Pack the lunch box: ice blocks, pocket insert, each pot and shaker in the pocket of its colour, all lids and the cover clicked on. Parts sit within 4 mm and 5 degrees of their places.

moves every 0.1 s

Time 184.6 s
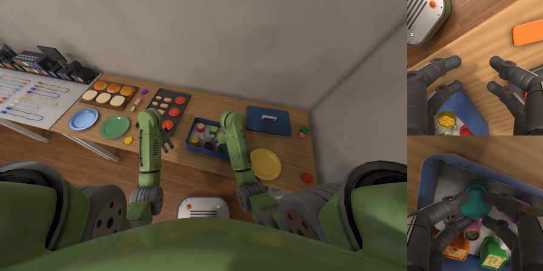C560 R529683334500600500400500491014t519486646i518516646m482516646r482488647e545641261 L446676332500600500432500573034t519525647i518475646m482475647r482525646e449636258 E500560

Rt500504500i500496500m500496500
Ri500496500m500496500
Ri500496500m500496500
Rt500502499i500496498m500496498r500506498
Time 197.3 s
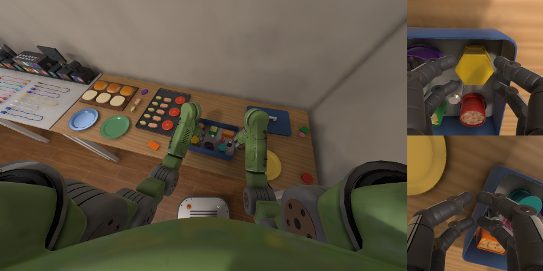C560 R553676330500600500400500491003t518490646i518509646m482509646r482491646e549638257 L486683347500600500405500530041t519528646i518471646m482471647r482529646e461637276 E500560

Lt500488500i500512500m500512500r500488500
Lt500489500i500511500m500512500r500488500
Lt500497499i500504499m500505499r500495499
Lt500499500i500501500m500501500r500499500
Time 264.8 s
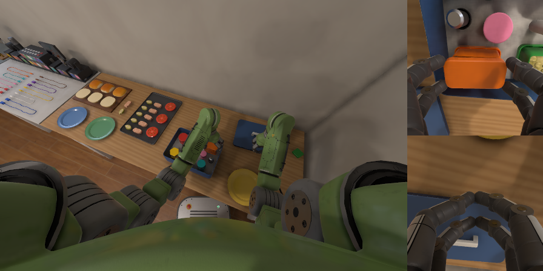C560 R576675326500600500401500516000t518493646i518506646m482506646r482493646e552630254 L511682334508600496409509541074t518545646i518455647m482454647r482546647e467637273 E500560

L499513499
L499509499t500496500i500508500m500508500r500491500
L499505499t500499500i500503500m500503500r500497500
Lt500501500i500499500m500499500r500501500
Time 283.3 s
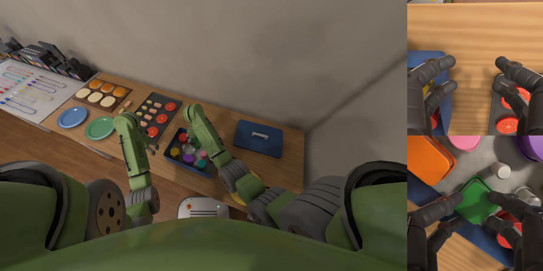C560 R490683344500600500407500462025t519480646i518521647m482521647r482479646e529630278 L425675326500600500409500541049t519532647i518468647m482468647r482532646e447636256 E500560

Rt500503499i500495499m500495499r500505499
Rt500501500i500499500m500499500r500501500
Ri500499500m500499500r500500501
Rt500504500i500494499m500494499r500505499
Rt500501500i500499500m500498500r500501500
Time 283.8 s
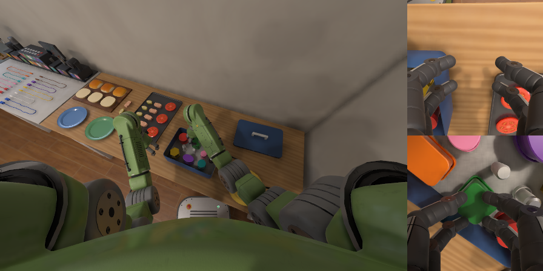C560 R490683344500600500407500462014t519484646i518515646m482515646r482484646e529630278 L425675326500600500409500541049t519532647i518468647m482468647r482532646e447636256 E500560

Rt500501500i500499500m500498500r500502500
R500500499t500504499i500494498m500494498r500507498
R500504499t500501500i500499500m500499500r500501500
R501508499t500504499i500495499m500495499r500505499
R501510499t500498501i500503502m500503502r500497502
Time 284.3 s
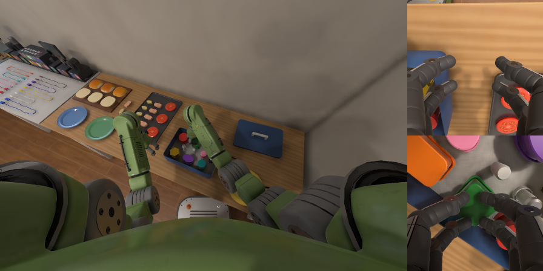C560 R489684344500600500407500462009t519487645i518512645m482512645r482488645e529630278 L425675326500600500409500541049t519532647i518468647m482468647r482532646e447636256 E500560

R501513499
R502516499i500504502m500505502r500496502
R502518499t499496502i500505502m500506502r500495502
R502519499i500506502
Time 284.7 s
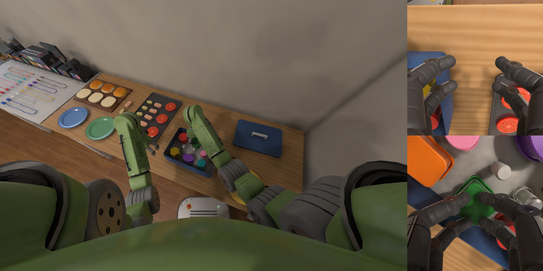C560 R489685346500600501407500462008t519487645i518512645m482511645r482488645e528630280 L424675327500600500409500541049t519532647i518468647m482468647r482532646e446637258 E500560

Rt499495503i500506503m500507502r500494502
Ri500507503m500508502r500493502
Ri500508504m500508503r500492503
R502517499t499491503i500511503m500511503r500489503 L498501502
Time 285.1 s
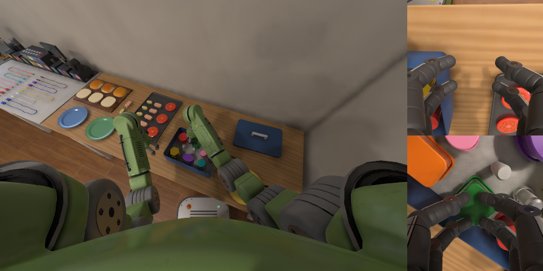C560 R489685346500600501407501463008t519488645i518512645m482512645r482488645e528630281 L424675327500600500409500541049t519532647i518468647m482468647r482532646e446637258 E500560

R502508499t499490504i500512504m500512504r500488503 L492501499
R505497499t499489504i500513504m500513504r500487503 L485501495
R518486501500496501500t499489504i500513504m500513504r500488503 L474500488
R534478504500492501500i500509502 L466499481
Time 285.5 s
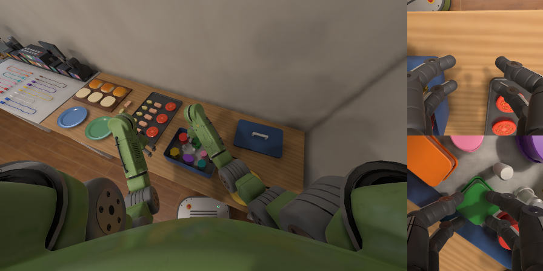C560 R492682344500600500408500461029t518478649i518523648m482523648r482477648e530630277 L419675324500600500409500541049t519532647i518468647m482468647r482532646e446636255 E500560

R548480505500489500500t500503499i500498499m500498499r500503499 L461498475
R556490506500487500500t501506498i500493498m500493498r500506499 L459498472
R559498508500486500500m500493498 L458499471
R558500509500485500500 L459500472
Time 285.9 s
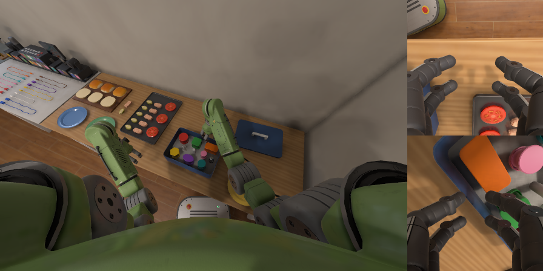C560 R513677348499600500416499445022t518482647i518520647m482520647r482480647e538630276 L401675314501600500409501541049t519532647i518468647m482468647r482532646e444635254 E500560

R558500510500485499500t500501499 L463500474
R558501509500485499500t500499500 L468499476
R558501508500486499500t500499500 L477499481
R558501508501486499500i500501500m500501500r500499500 L486499486
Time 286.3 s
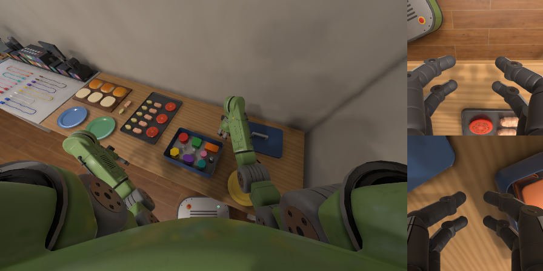C560 R537678351499600500430499429021t518482647i518518647m482518647r482482647e546629276 L388675304501600500409501541049t519532647i518468647m482468647r482532646e442634253 E500560

R558501508501487499500 L494499493
R558502509500487499500t500499500m500502500
R558503509500488499500
R558503509500488499500t500498500i500501500r500499500
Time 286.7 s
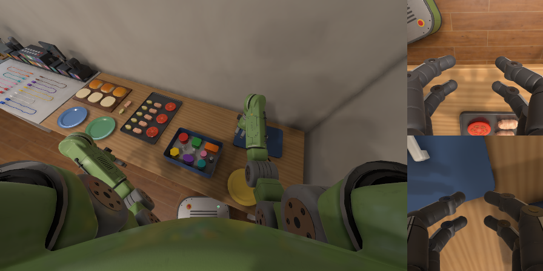C560 R560679355500600500444500417023t518481647i518519647m482520647r482481647e553627279 L386675303500600500409500541049t519532647i518468647m482468647r482532646e441634253 E500560

R558503508500487500500
R558502508501486499500i500502500m500501500r500498500
R555502508501487499500
R550502507501488499500
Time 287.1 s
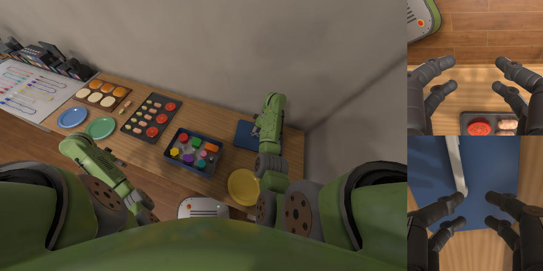C560 R584680358500600500460500408026t518479647i518521647m482521647r482479647e561624285 L386675303500600500409500541049t519532647i518468647m482468647r482532646e441634253 E500560

R538502505500491499500
R524501503500494499500
R511499501
hold
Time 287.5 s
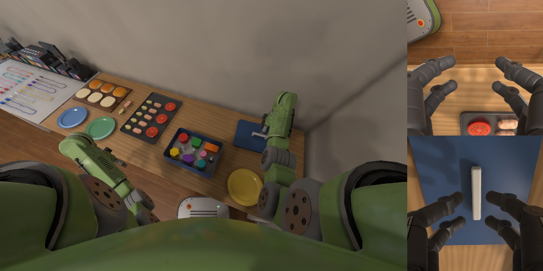C560 R595681360500600500469500405026t518479647i518521647m482521647r482479647e566621288 L386675303500600500409500541049t519532647i518468647m482468647r482532646e441634252 E500560

hold
hold
hold
hold
R499500500
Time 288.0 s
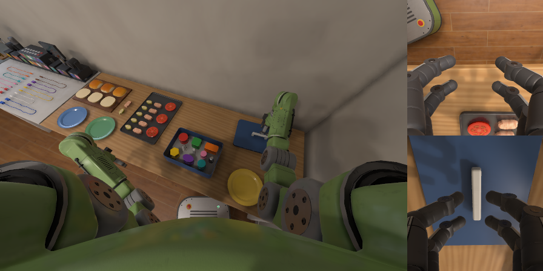C560 R595681360500600500469500405026t518479647i518521647m482521647r482479647e567621288 L386675303500600500409500541049t519532647i518468647m482468647r482532646e441634253 E500560

L501500499
hold
hold
hold
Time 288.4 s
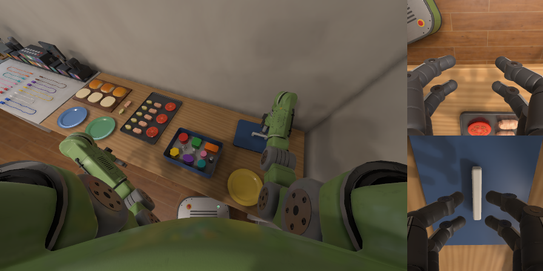C560 R595681360500600500469500405026t518479647i518521647m482521647r482479647e566621288 L387675303500600500409500541049t519532647i518468647m482468647r482532646e441634253 E500560

R499508498
R498517498
R498526497500501501500
R498528498
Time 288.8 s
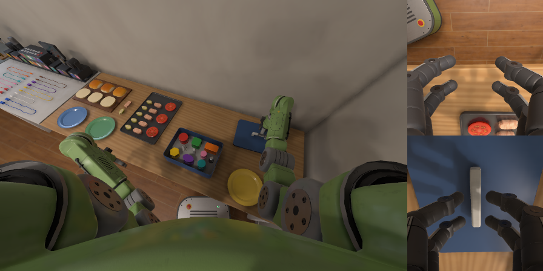C560 R594689360500600499468499405026t518479647i518521647m482521647r482479647e566623288 L387675303500600500409500541049t519532647i518468647m482468647r482532646e441634253 E500560

R499524498
R499516499
R499508499
hold
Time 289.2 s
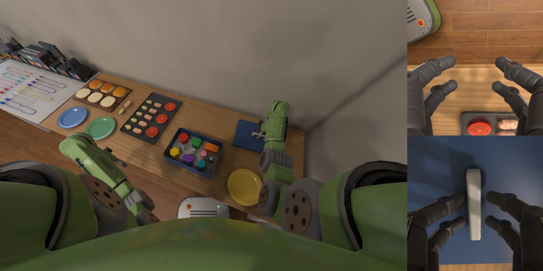C560 R594695360499600500468499405026t518479647i518521647m482521647r482479647e566625288 L387675303500600500409500541049t519532647i518468647m482468647r482532646e441634252 E500560

hold
Rt500504500i500496500m500496500r500504500
Rt500506500i500494500m500494500r500506500
Rt500506500i500494500m500494500r500506500
Rt500506499i500494499m500494499r500506499
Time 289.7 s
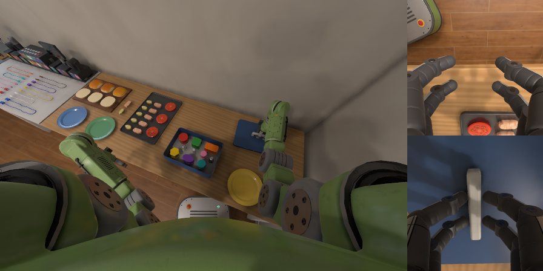C560 R594695360500600500468500405016t518484647i518517647m482516647r482484647e566625288 L387675303500600500409500541049t519532647i518468647m482468647r482532646e441634253 E500560

Ri500494499m500494499r500506499
Rt500502499i500498499m500499499r500502499
Rt500511496i500486494m500485494r500514494
Rt500520490i500473486m500473486r500527486e500491500 Le500495500
Rt500526485i500464478m500464478r500536478e500490500
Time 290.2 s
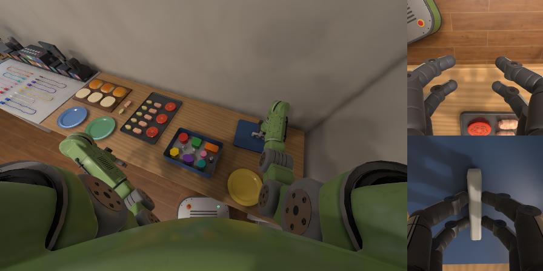C560 R594695360500600500468500405010t518487647i518514646m482513646r482487646e566625288 L387675303500600500409500541049t519532647i518468647m482468647r482532646e441634252 E500560

Rt500525486i500465479r500535479
Rm500465479
Rr500534480
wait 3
R501497499
hold
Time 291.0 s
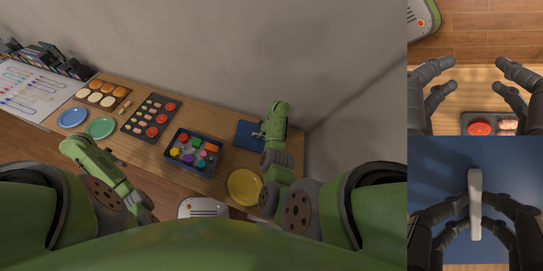C560 R594695359500600500468500405009t518488646i518513646m482513646r482488646e566623288 L387675303500600500409500541049t519532647i518468647m482468647r482532646e441633252 E500560

hold
hold
R497488498
R493477497
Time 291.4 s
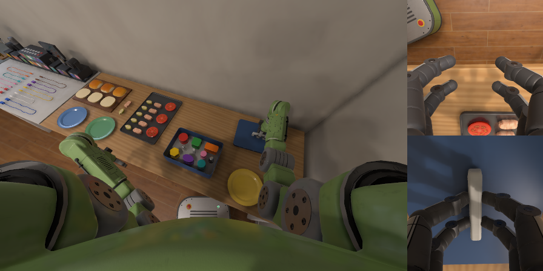C560 R594694359500600500468500405009t518488646i518513646m482513646r482488646e566623287 L387675302500600500409500541049t519532647i518468647m482468647r482532646e441633252 E500560

R482467494
R471462491500501500500
R462461489
R457464487500501500500
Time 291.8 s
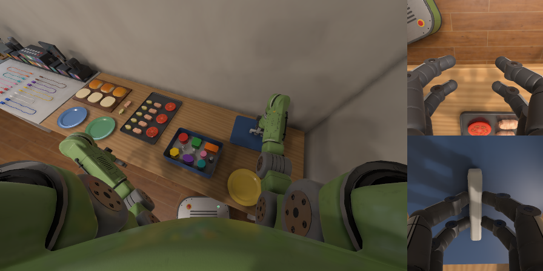C560 R584679357500600501467501405009t518488646i518513646m482513646r482488646e561622282 L387675302500600500409500541049t519532647i518468647m482468647r482532646e441633252 E500560

R452473485499501501500
R449479485499502501500
R447485485
R446489484
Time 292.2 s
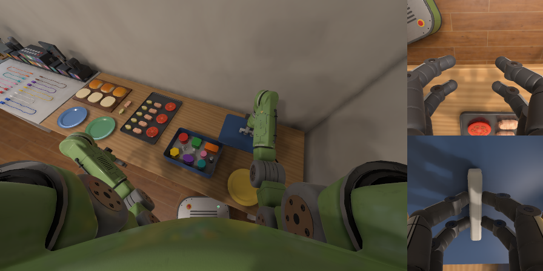C560 R564670351500600501465501406009t518488646i518513646m482513646r482488646e553622276 L387675303500600500409500541049t519532647i518468647m482468647r482532646e441633252 E500560

R445494483499501501500
R445496483
R445498484
R446499484500501500500
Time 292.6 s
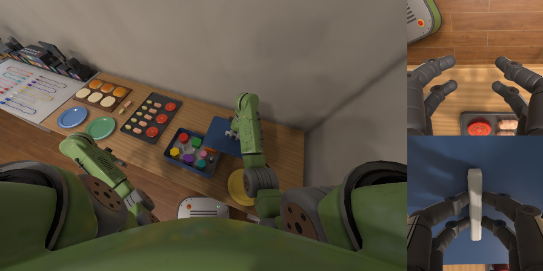C560 R541669345500600500465500406009t518488646i518513646m482513646r482488646e547624270 L387675303500600500409500541049t519532647i518468647m482468647r482532646e441633252 E500560

R446499484
R446499483500501501500
R446499483500501501500
R446499484
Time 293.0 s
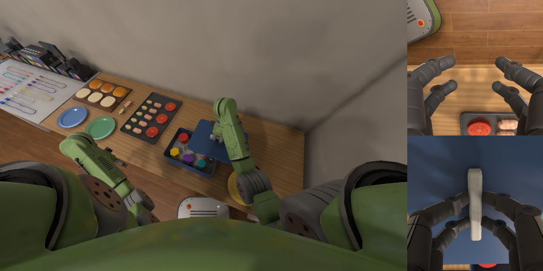C560 R519669339500600501463501407009t518488646i518513646m482513646r482488646e541625267 L387675303500600500409500541049t519532647i518468647m482468647r482532646e442633252 E500560

R446499484499501501500
R447499484
R449498485500501501500
R454498486500501501500
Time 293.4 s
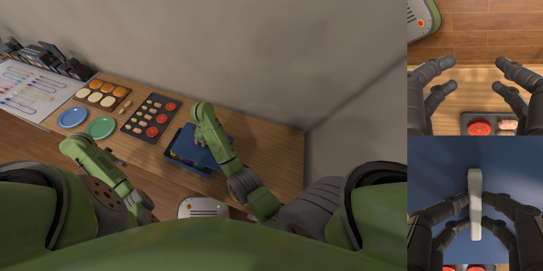C560 R497669333500600500462500408009t518488646i518513646m482513646r482488646e535626269 L387675303500600500409500541049t519532647i518468647m482468647r482532646e442633252 E500560

R466498489500501501500
R479499493500501501500
R491499496
hold
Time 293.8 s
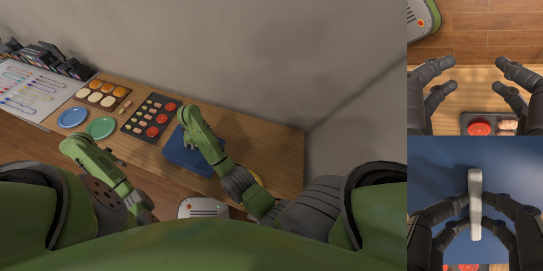C560 R486669330500600500461500408009t518488646i518513646m482513646r482488646e530626270 L387676303500600500409500541049t519532647i518468647m482468647r482532646e442633252 E500560

hold
hold
hold
hold
R501499499
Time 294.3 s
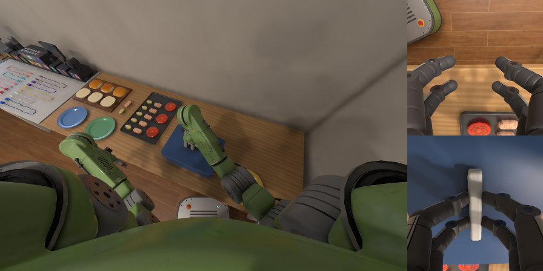C560 R486669330499600500461500408009t518488646i518513646m482513646r482488646e530626270 L387675303500600500409500541049t519532647i518468647m482468647r482532646e442633252 E500560

R501500499
Re502495498
hold
hold
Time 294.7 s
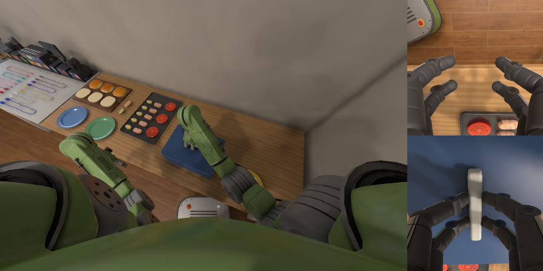C560 R486669330499600500461500408009t518488646i518513646m482513646r482488646e531625269 L387675303500600500409500541049t519532647i518468647m482468647r482532646e442633252 E500560

hold
R501505500
R501512500
R501514500
R501512499
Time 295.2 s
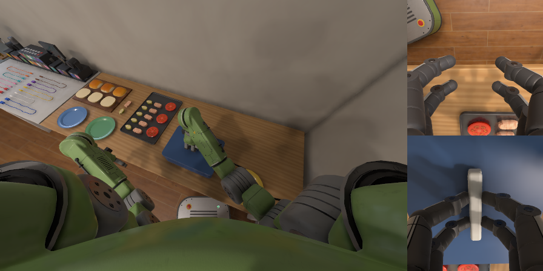C560 R486673330500600500461500408009t518488646i518513646m482513646r482488646e531627269 L387675303500600500409500541049t519532647i518468647m482468647r482532646e442633252 E500560

R501506499500499501500
hold
R501498499500500500500
hold
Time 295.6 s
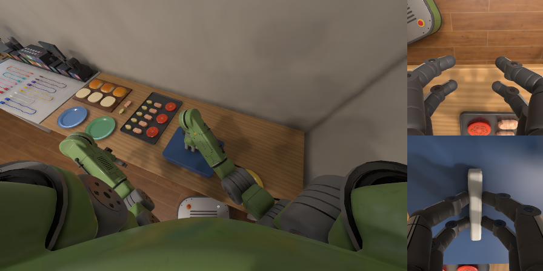C560 R486675330499600499461499408009t519488646i518513646m482513646r482488646e531628269 L387675303500600500409500541049t519532647i518468647m482468647r482532646e442633252 E500560

hold
R501503499
R501507499
R501509499
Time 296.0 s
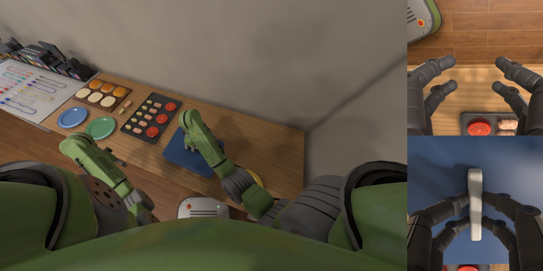C560 R486676331499600500461499408009t519488646i518513646m482513646r482488646e531628269 L387675303500600500409500541049t519532647i518468647m482468647r482532646e442633253 E500560

R501513499
R501516499
R502518499
R502518499
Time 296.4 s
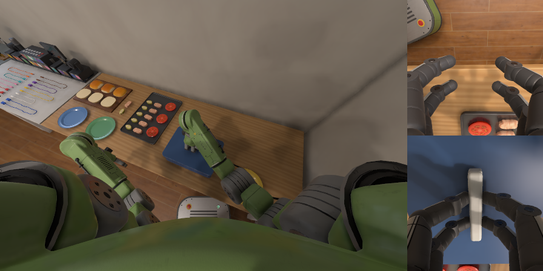C560 R485677332498600501461500408009t519488645i518513645m482513646r482488645e530629271 L387675304500600500409500541049t519532647i518468647m482468647r482532646e441633254 E500560

R502516499
R502511499
R502504499
R501498499 L500500502
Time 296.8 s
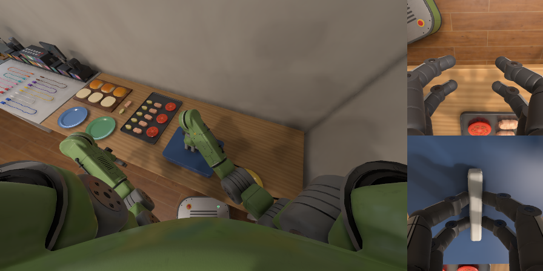C560 R486676331499600500461500408009t519488645i518513645m482513646r482488646e531628270 L387675303500600500409500541049t519532647i518468647m482468647r482532646e441633253 E500560

R501494499
R501494499
R501494499
hold
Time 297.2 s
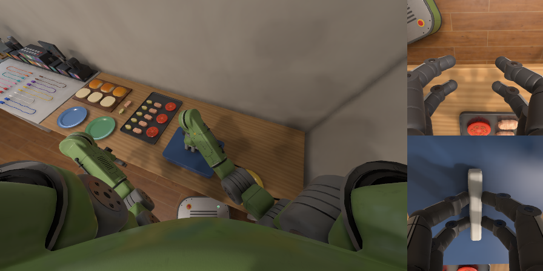C560 R486676330499600499461499408009t519488646i518514646m482513646r482488646e531628269 L387675303500600500409500541049t519532647i518468647m482468647r482532646e442633252 E500560

hold
R501496499
R501498499t500519491i500472486m500473486r500527486
Rt500506497i500490496m500490496r500510496
R501498499t500499500i500501500m500501500r500499500
